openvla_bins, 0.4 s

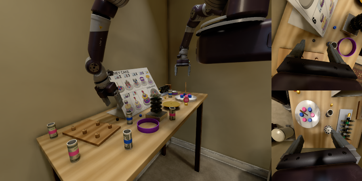R 393 -136 1022, -6 100 1, -85 -6 52, 94. L -111 68 626, 29 78 56, 88 2 -48, 76. Base. Camera 1097, -7 -98 -21

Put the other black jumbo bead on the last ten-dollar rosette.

128 128 128 128 128 128 255 124 148 132 127 117 127 207 128 128 128
